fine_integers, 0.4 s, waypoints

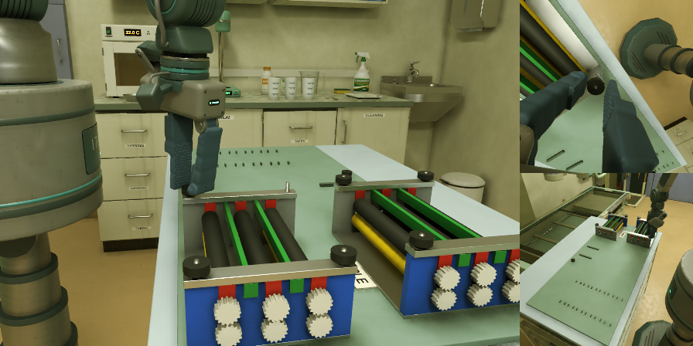R 329 -333 119, -5 8 -100, -55 83 10, 30. Base. Camera 296 -905 296, 24 93 -28, 97 -25 1
32898,-33337,11872,8944,-29846,-1448,2956,0,0,0

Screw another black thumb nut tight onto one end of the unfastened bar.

32356,-34534,11609,21139,-22208,-1043,2956,3,5,2
